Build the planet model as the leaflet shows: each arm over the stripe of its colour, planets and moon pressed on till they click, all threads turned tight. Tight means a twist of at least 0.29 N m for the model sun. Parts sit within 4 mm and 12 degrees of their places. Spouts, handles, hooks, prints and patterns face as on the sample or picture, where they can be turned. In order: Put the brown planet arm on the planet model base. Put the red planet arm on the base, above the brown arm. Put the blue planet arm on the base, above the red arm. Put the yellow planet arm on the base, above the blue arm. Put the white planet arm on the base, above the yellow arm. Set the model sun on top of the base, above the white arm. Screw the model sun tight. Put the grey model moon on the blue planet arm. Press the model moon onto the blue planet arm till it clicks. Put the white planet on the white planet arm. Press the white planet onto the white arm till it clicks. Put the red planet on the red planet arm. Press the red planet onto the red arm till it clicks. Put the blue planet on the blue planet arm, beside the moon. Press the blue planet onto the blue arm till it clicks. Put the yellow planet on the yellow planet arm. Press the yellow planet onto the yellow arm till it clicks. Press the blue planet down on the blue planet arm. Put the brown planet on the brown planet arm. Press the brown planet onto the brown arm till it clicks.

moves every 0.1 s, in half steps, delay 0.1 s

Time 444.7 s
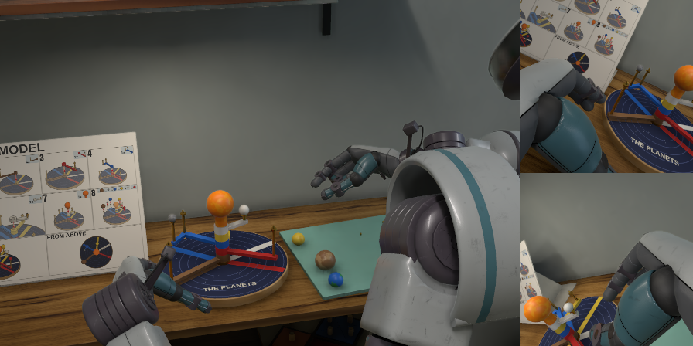C524 R528647556416547475472501596020t522530653i523586655m509555592e695648558 L456666493552560560573505432119t521514652i530370654m506370655e508702372

R607520484e623484442
R607526484e621480434
R605530483500498500500e618476426
R603534484e613474419
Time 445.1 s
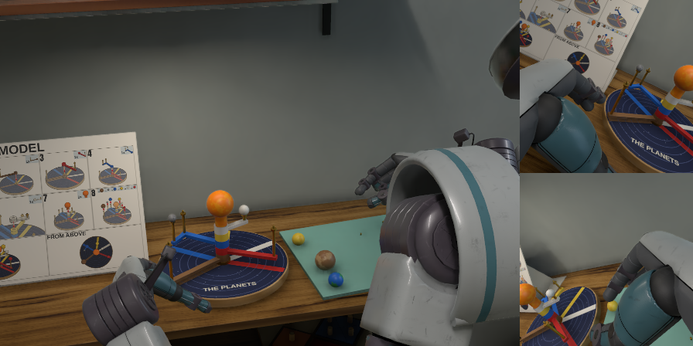C524 R554651551416548474471501596020t522530653i523586655m509554593e721645546 L456666493552560560573505432119t521514652i530370654m506370655e508702372

R603540484e608472411
R598548483e603470408
R593554485500498500500
R586564486
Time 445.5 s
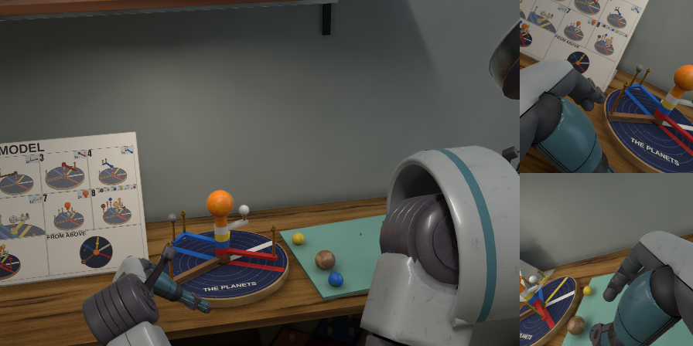C524 R576659548416547474471501596020t522530653i523586655m509554593e744639527 L456666493552560560573505432119t521514652i530370654m506370655e508702372

R577576488498498499500
R556582490498498499500
R533578491
R514552496
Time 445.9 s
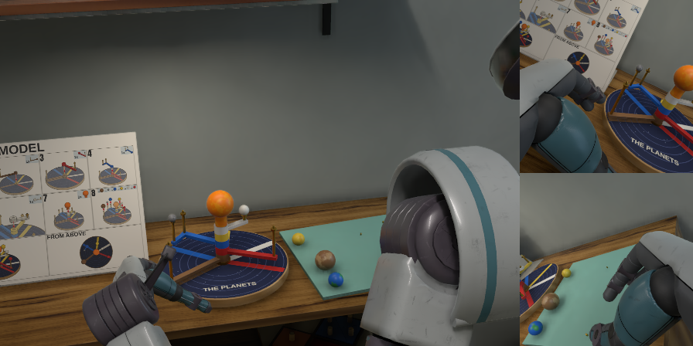C524 R591672545416547473470501595020t522530653i523586655m509554593e757636510 L456666493552560560573505432119t521514652i530370654m506370655e508702372

hold
hold
hold
R495506497510496503500
